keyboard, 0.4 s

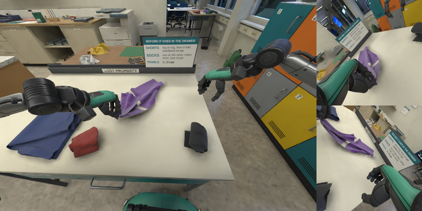R 205 302 343, 1 100 0, -59 1 81, 44, tips 15 17 124, 21 76 126, 4 76 126, -13 77 122, -27 79 109. L -178 331 272, 6 99 9, -48 11 -87, 1, tips 19 -38 125, 22 -55 127, 5 -52 126, -12 -47 122, -28 -49 109. Base. Head 6 36. Camera 1232, -1 73 68, 100 2 0

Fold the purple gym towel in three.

L> r3 w1 x1
